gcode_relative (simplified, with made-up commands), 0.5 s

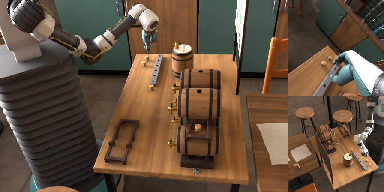R 545 -48 129, -2 -4 -100, 38 92 -4, 36, tips 14 21 124, 23 72 126, 6 72 125, -10 40 66, -21 39 60. Base. Camera -51 -1364 918, 30 74 -60, 89 -44 -10

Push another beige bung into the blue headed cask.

G91 G1 X-5.8 Y24.1 Z-17.8 A1.0 B-0.5 C8.7 S35.8
